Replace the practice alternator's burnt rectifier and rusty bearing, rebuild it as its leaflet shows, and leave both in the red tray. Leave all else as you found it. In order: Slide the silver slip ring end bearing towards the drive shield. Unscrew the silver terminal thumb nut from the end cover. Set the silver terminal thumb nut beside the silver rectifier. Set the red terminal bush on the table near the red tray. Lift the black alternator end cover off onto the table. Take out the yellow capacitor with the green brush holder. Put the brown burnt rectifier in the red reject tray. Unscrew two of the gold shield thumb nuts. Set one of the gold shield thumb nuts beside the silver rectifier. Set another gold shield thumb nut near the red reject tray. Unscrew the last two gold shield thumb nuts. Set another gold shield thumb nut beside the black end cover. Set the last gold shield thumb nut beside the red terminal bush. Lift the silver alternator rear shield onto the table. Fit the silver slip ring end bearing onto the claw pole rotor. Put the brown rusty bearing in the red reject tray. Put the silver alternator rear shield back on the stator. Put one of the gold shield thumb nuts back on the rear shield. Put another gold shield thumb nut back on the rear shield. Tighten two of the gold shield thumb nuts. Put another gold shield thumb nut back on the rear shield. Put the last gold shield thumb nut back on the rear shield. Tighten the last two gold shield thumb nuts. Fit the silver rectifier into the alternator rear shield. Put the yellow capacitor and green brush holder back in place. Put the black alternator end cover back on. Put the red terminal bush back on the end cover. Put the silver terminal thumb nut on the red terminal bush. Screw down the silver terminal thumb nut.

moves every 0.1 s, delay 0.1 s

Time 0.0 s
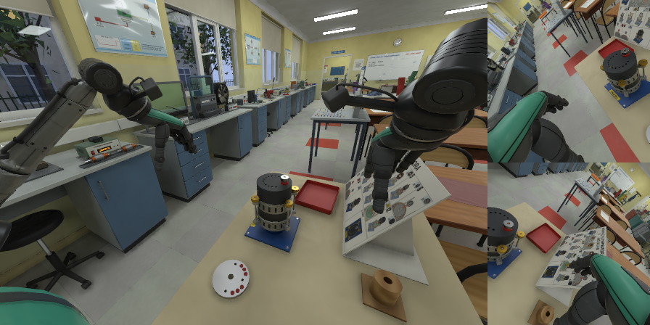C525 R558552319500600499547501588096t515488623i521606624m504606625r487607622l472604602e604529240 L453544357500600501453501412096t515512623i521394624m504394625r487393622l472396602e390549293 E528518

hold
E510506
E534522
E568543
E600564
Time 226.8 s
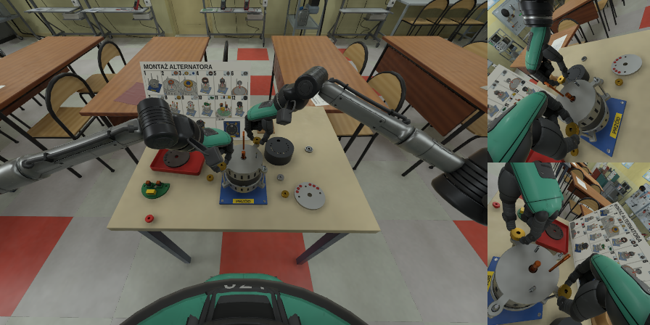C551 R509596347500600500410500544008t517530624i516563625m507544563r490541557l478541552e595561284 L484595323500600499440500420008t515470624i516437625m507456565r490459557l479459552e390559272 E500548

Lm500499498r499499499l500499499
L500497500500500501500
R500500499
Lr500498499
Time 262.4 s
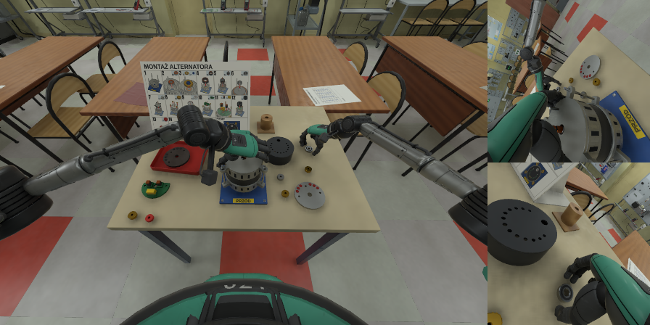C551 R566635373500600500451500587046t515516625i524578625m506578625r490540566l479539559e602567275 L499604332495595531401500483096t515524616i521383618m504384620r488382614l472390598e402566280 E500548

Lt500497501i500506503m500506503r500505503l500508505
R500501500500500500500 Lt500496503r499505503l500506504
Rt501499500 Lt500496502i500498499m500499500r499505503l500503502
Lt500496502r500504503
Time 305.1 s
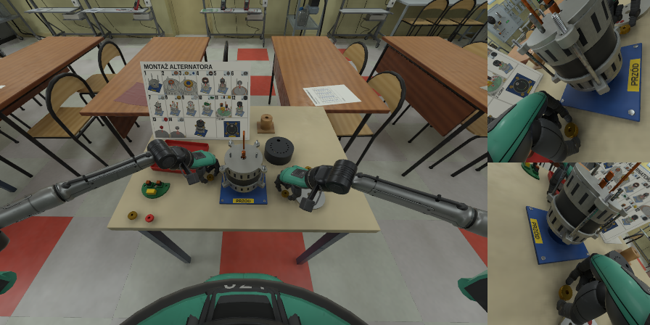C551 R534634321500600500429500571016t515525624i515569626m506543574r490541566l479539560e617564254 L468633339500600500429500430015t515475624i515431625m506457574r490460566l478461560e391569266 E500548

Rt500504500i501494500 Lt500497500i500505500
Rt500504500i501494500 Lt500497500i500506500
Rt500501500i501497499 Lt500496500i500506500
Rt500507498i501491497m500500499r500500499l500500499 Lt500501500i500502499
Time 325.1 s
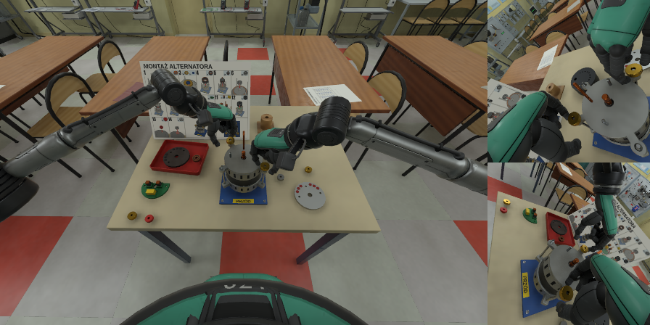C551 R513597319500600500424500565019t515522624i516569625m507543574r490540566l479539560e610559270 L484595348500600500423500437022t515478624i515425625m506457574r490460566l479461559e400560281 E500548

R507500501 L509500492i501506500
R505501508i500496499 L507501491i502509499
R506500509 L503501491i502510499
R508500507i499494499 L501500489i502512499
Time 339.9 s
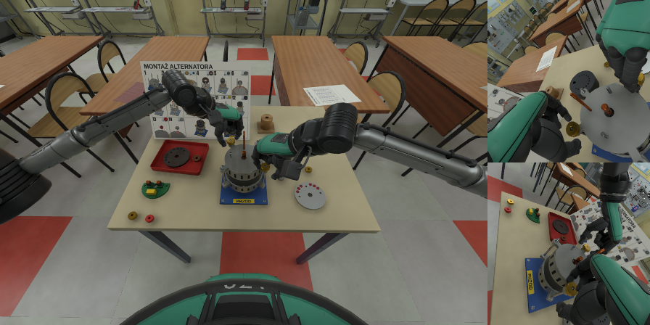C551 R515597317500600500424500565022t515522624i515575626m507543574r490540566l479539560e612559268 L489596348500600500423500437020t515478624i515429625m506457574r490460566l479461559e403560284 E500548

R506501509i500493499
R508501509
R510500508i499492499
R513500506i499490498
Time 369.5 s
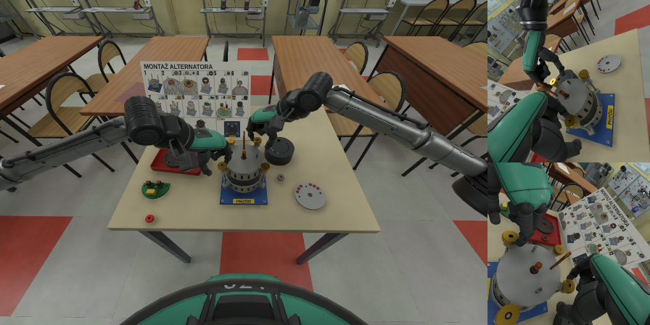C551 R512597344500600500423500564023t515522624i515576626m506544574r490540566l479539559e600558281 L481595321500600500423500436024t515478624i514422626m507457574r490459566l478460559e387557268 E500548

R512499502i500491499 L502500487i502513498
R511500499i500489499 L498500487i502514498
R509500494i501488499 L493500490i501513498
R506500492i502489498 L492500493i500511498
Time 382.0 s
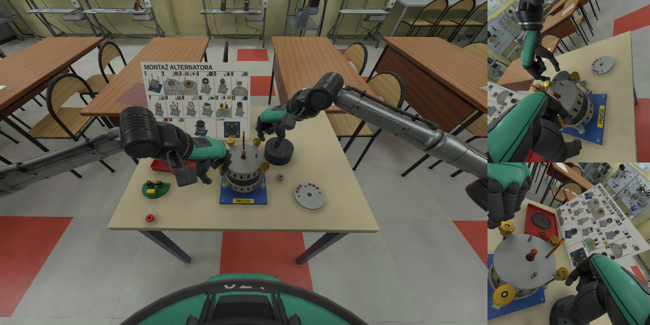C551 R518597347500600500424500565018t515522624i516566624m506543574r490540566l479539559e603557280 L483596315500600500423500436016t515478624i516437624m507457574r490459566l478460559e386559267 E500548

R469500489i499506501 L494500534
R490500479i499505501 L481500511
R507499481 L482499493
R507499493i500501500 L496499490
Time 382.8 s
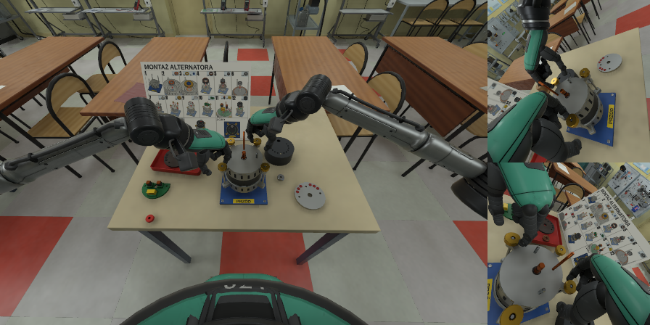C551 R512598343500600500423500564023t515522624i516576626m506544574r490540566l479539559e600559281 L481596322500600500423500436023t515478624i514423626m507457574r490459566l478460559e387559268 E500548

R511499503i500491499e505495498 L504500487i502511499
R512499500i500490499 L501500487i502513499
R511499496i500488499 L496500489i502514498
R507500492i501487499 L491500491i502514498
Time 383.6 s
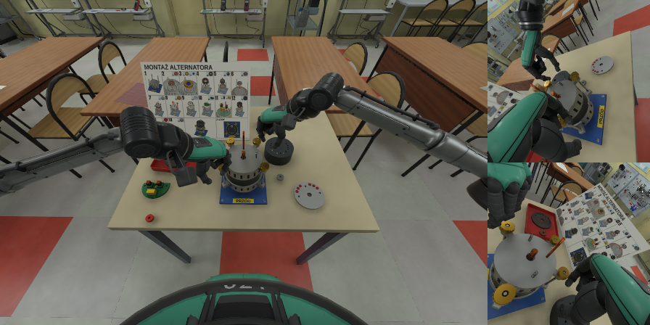C551 R518597347500600500424500565017t515522624i515565625m506543574r490540566l479539559e603557280 L483596315500600500423500436016t515478624i517437624m507457574r490459566l478460559e386558267 E500548

R469500489i500506500 L495500534i499492502
R490499479i500505500 L481500512i499495501
R507499481 L481500494
R507499493 L495499490
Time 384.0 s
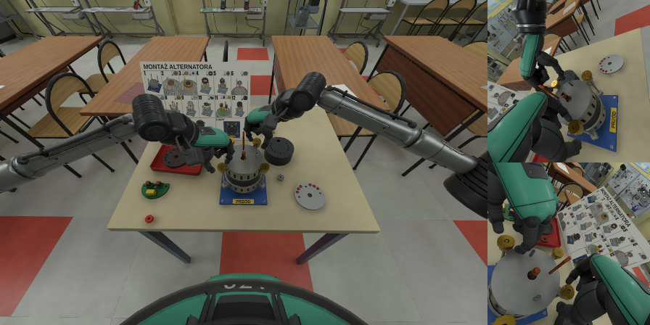C551 R510598343500600499424500565020t515522624i515571625m506544574r490540566l479539559e599558282 L481596323500600499423500436020t515478624i516429625m507457574r490459566l478460559e388558269 E500548

R505500504i500495500 L506499493
R506500509i499493500 L508500494i501507499
R508500508 L508500492i502509499
R509499505i500491499 L507499489i503510499
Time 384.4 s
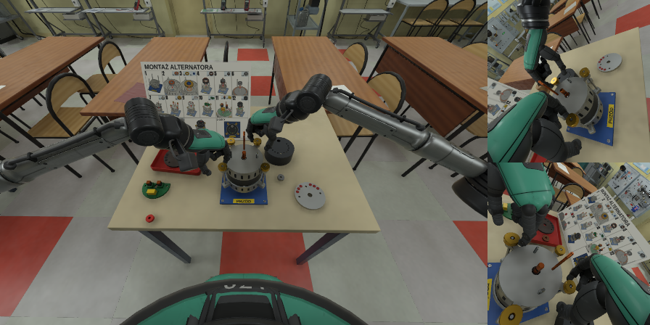C551 R512597344500600500423500564023t515522624i515577626m506544574r490540566l479539559e601558281 L481596322500600500423500436023t515478624i513423626m507457574r490459566l478460559e387558268 E500548

R511499503i500490499 L505499486i503511499
R511499500i501489498 L502499485i503513499
R510499495i501489498 L496500487i502514498
R507499491 L491500491i501514498
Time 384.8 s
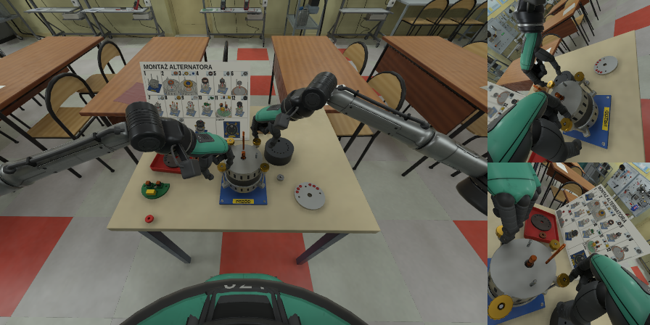C551 R515597346500600500424500565022t515522624i514574626m506544574r490540566l479539559e601558280 L482596318500600500423500436023t515478624i516423626m507457574r490459566l478460559e386558267 E500548

R504500498i501492499 L496500494
R503500513i501495499 L511499492i500502500
R494500516i501500500 L516500502i499494501
R476500503i500505501e485500514 L508500525i499493501
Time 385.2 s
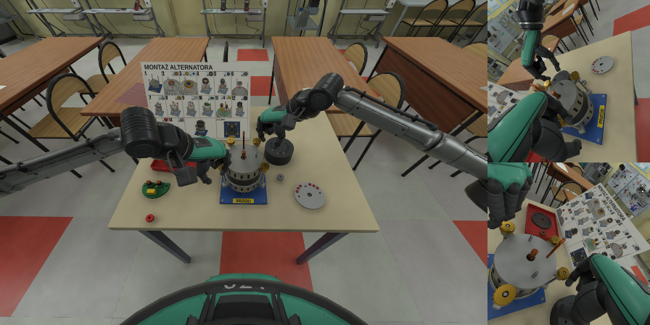C551 R518597347500600500424500565017t515522624i515565624m506543574r490540566l479539559e603558280 L483596315500600500423500436016t515478624i517437624m507457574r490459566l478460559e386559267 E500548

R471500494i499506501 L500500530i499493501
R483499495i499505501 L498500516
L498499503
hold
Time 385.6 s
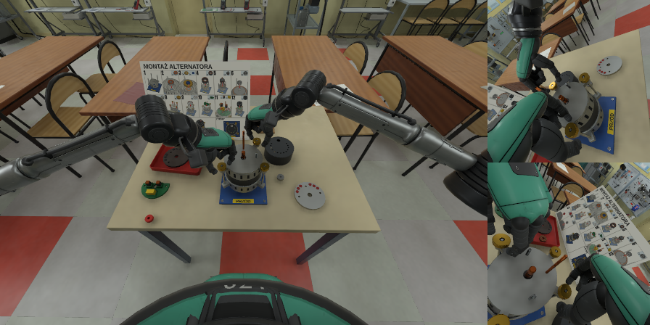C551 R510597346500600499424500565020t515522624i515570625m506544574r490540566l479539559e598558284 L484596323500600500423500436020t515478624i516429625m507457574r490459566l478460559e390560271 E500548

hold
hold
R499489500t500498500i500503500 L500489501t500502500i500498500
R499477500t500492500i500508500 L500477500t500508500i500492500
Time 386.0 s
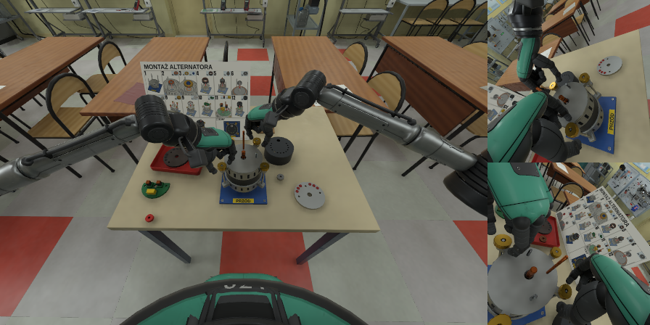C551 R509597347500600500424500565020t515522624i515571625m506544574r490540566l479539559e597558284 L484596323500600500423500436020t515478624i516428625m507457574r490459566l478460559e390560271 E500548

R500469499t500487500i500513500 L500468499t500513500i500487500
R502465499t500483500i500516500 L502464499t500517500i500483500e502485510
R510463498499498500500t500482500i500517500 L510463497500503501500t500518500i500482500
R521466497498495499500t500486500i500513500 L520467493500506502500t500513500
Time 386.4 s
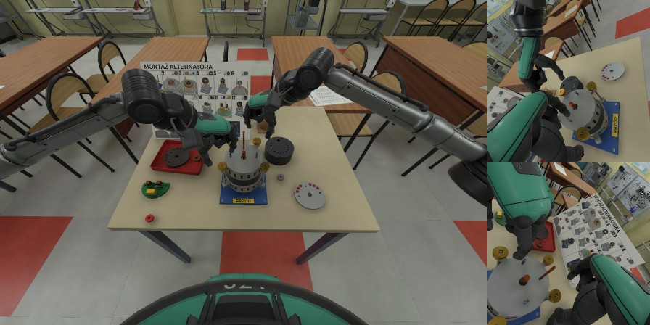C551 R510585347500600500424500565038t515510624i515584626m506544574r490540566l479539559e598554286 L484583323500600500423500436039t515490625i515416626m507457574r490459566l478460559e390555274 E500548

R535482496496492499500 L535480489501509503500
R545501495495490499500 L547493485501512504500t500503500
R546518495494487498500 L551500483501514504500
R541528495493486498500 L551503483502514503500
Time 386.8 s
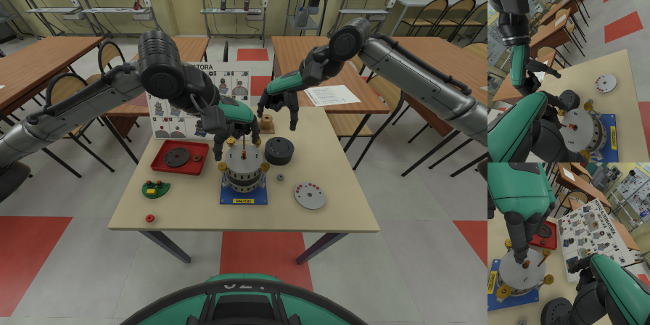C551 R523577345502600495417504556059t515496624i515597626m506544574r490540566l479539559e604550281 L498574319496600501415497447058t515503624i515403626m507457574r490459566l478460559e402554286 E500548

R537533496493486498500 L548511483502515503500
R536535496494487498500 L545519484502515504500
R537535495494487498500 L541529486502515504500
R538535495494487498500e505503493 L537536487502514503500
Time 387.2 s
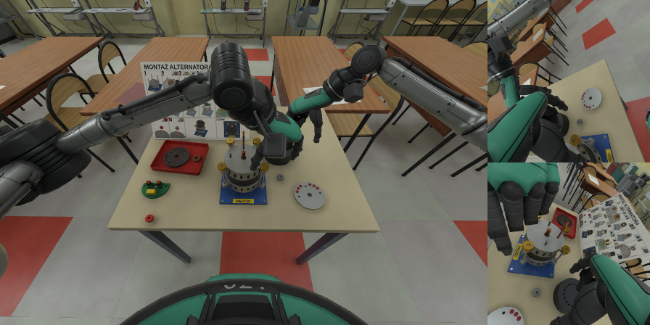C551 R540591342506599487408511537059t514496624i515597626m506544574r490540566l479539559e609553275 L519579312490599505406492467058t515504625i515403626m507457574r490459566l478460559e421555296 E500548

R538536495494487498500 L534539488501514503500e528511503
R536535496495488498500 L532540488501514503500e528510501
R531536494497489498500 L532540489502514503500e530511499
R525538492499491498500 L531540488502513502500e530513498
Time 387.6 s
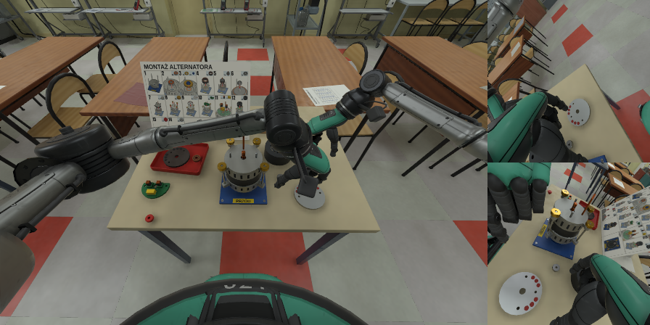C551 R557606340511597480403515518059t514496624i515597626m506544574r490540566l479539559e610555273 L534595307485598510402487487058t515504625i515403626m507457574r490459566l478460559e435559297 E500548

R515535492502495499500 L527535490501512502500
R506529492505499500500 L521528493501509502500
R502517495 L512515496501505500500
hold
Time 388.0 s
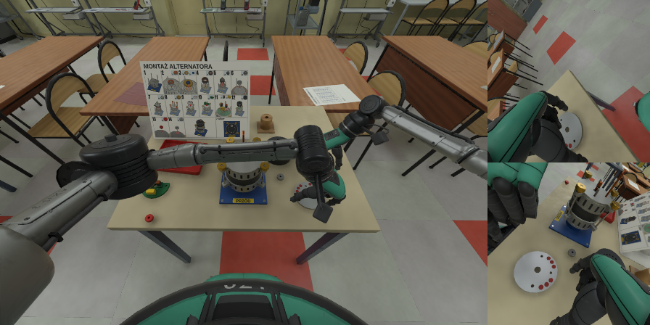C551 R564621337514598483402516510059t514496624i515597626m506544574r490540566l479539559e611558269 L546610303483598514402482504058t515504625i515403626m507457574r490459566l478460559e447563296 E500548

L499500500
hold
hold
hold
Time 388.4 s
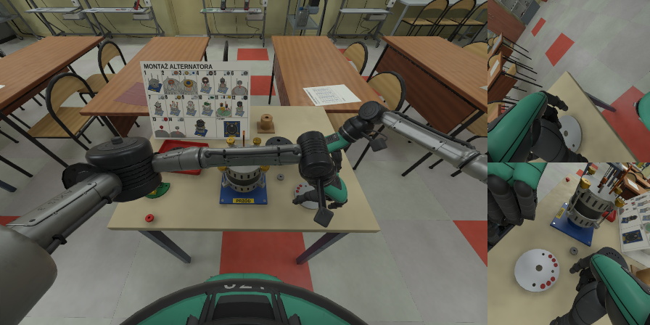C551 R565623336514598484402516510059t514496624i515597626m506544574r490540566l479539559e612559268 L547611302484598515402483506058t515504625i515403626m507457574r490459566l478460559e448564296 E500548

R500499499 L500499499
hold
hold
hold
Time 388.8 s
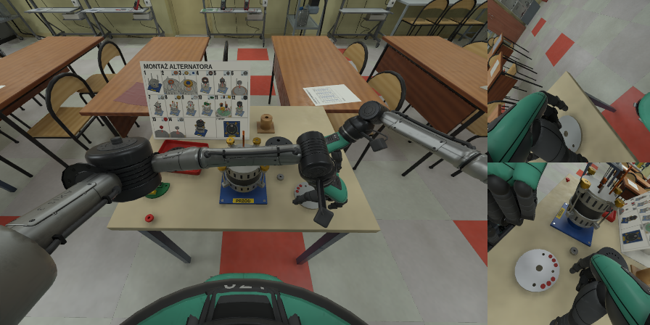C551 R564622336514598484402516510059t514496624i515597626m506544574r490540566l479539559e612559268 L547611302484598515402483505058t515504625i515403626m507457574r490459566l478460559e448564296 E500548

R499511497 L499510503
R499520494 L499521506
R500519495 L498528508
R500512498 L498528508
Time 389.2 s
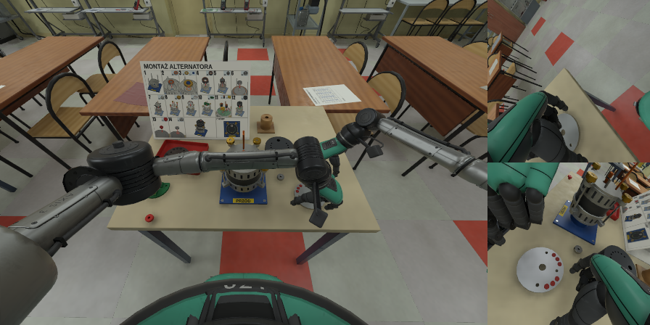C551 R564628335514598484402516510059t514496624i515597626m506544574r490540566l479539559e611560268 L547617304484598515402483506058t515504625i515403626m507457574r490459566l478460559e447566295 E500548

R500509499 L498525507
R500508499 L498521505
R500507500 L499515503
R500507500 L500509501
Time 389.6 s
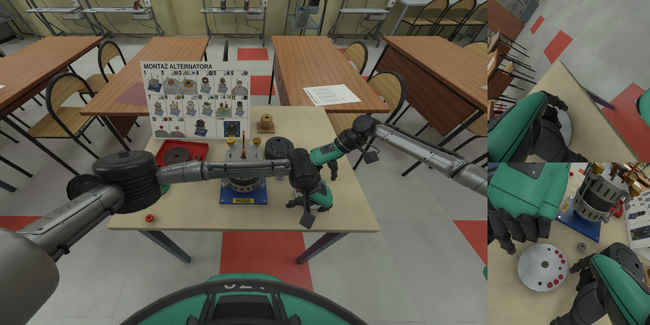C551 R564632334514598484402516510059t514496624i515597626m506544574r490540566l479539559e611562267 L546628307484598515402483506058t515504625i515403626m507457574r490459566l478460559e447570293 E500548

L500507500
L500507500
L500507500
L500506500500501500500
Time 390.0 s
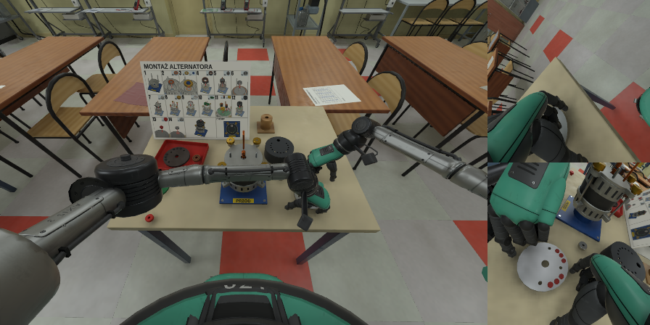C551 R564633334513598484402515510059t514496624i515597626m506544574r490540566l479539559e610562268 L546631307484598515402483505058t515504625i515403626m507457574r490459566l478460559e447571292 E500548

hold
Li500499500
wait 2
R500502499i501501499 L499501501i500499499
R501501498 L499501502
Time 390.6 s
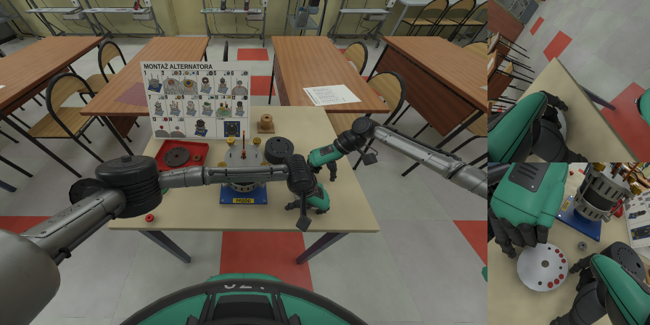C551 R564633334513598484402515510059t514496624i515597626m506544574r490540566l479539559e610562268 L546632307484598515402483506058t515504625i515404626m507457574r490459566l478460559e448572292 E500548

R501501497 L499501503i500499499
R501501496 L499501504
R501501496 L499501504
R501501496 L499500504
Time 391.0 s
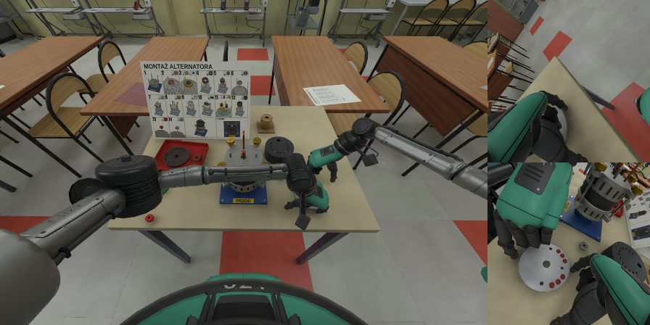C551 R564633333513598484402515511059t514496624i515598625m506544574r490540566l479539559e611562267 L546632308484598515402483507059t515504625i515402625m507457574r490459566l478460559e447572292 E500548

R501501495i500499501 L499500505i499500501
R501501496i500498501 L499500504501499501500i499501501
R500500498495500499500i501497501 L500500502505499502500
R500500500490500498500 L500500500509500502500
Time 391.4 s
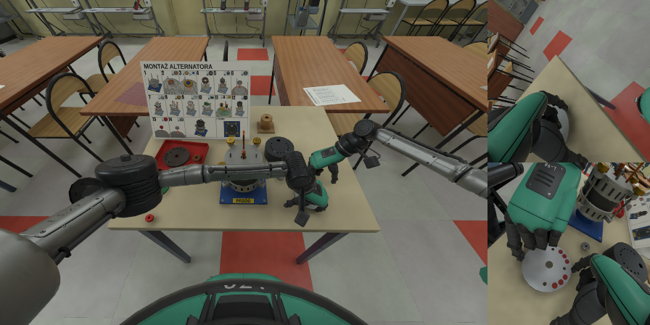C551 R565633332513598485402515511060t514496624i513599625m506544574r490540566l479539559e612562266 L546632309484598515402483506059t515504625i516401625m507457574r490459566l478460559e448571292 E500548

R500499501488499498500i503496502 L500500500512499502500i498502500
R500498502488499497500i504496502 L499499500512499503500i498502500
R499497501489499497500i504495502 L499497500511499503500i497503500e504494503
R499495501490499498500 L500495500510499502500
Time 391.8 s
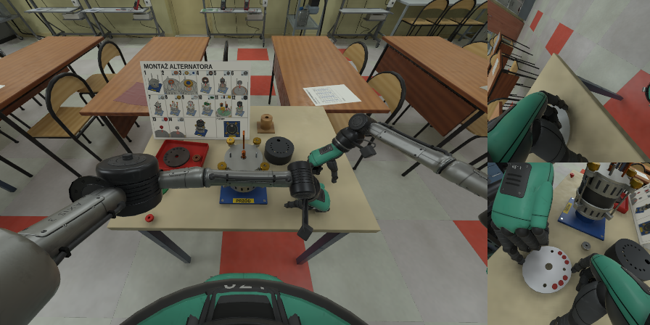C551 R565632332516594470402519509060t514496624i513599625m506544574r490540566l479539559e607563272 L546631309482594529402480504060t515504625i516401625m507457574r490459566l478460559e448571293 E500548

R500491500491499498500i504494501 L500490500509499502500
R500488499492499498500 L500487500508499502500i496504501
R500486499493499499500i505494501 L499486501507499501500
R500486499494499499500 L499487501506499501500i496506501
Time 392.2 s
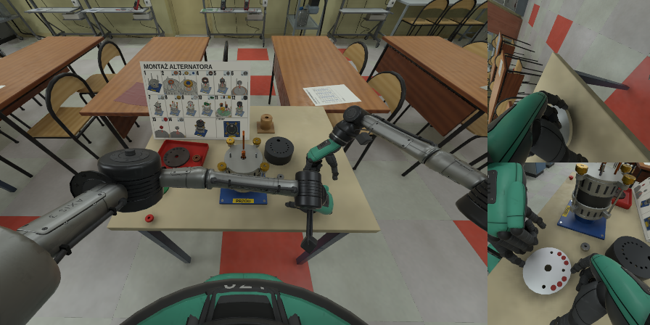C551 R564629333518589459403523506059t514496624i514597625m506544574r490540566l479539559e602563277 L546628308479589540403476502060t515504625i517401625m507457574r490459566l478460559e449569294 E500548

R500491499 L499491502i495506500
L499496503502498500500i495506500
L499498504i495506500
hold
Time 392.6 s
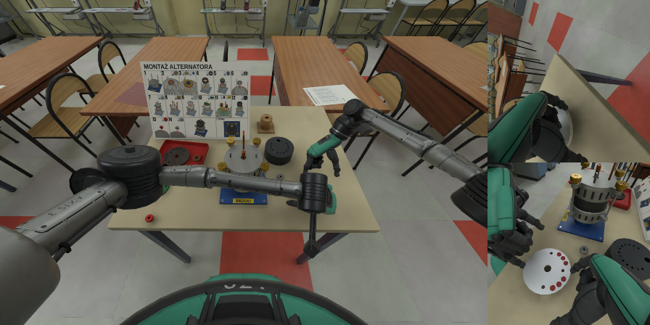C551 R564625333519587455403524505059t514496624i515597625m506544574r490540566l479539559e601562279 L546624308479587545403476501059t515504625i516402625m507457574r490459566l478460559e449567294 E500548

R500497497 L498497504
R498487497499500500500i505495502 L495487505501500500500
R495475497499502499500 L490475507501502499500
R493467498499503499500e507487501 L487466508501502499500
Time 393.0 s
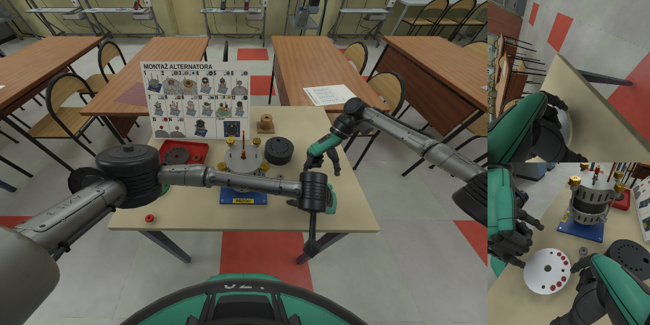C551 R564623333518587454403524506059t514496624i515598625m506544574r490540566l479539559e601561279 L545622308479587545403476502059t515504625i515403625m507457574r490459566l478460559e448567295 E500548

R493462498498503499500e507485501 L486462508501502499500
R493461497498503498500 L486460509501503499500i495506500
R492461497498503498500 L486460509501503499500
R492460497498503499500i504493502 L485461509500503499500e482481505
